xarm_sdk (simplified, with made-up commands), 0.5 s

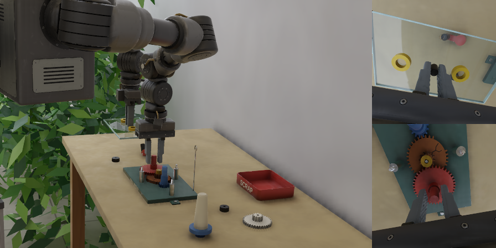R 447 64 61, 0 0 -100, -97 24 0, 25. L 499 313 109, 0 0 -100, -25 -97 0, 13. Base. Camera -437 -1348 627, 56 79 -26, 82 -56 5
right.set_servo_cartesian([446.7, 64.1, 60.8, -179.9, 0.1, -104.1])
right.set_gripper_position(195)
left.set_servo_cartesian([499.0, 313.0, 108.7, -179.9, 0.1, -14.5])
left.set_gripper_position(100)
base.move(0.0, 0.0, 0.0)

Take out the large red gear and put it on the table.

right.set_servo_cartesian([446.6, 63.7, 76.0, -179.9, 0.1, -104.1])
right.set_gripper_position(1)
left.set_servo_cartesian([498.8, 312.8, 109.4, -180.0, 0.0, -14.5])
left.set_gripper_position(1)
base.move(-0.1, 0.0, 0.0)
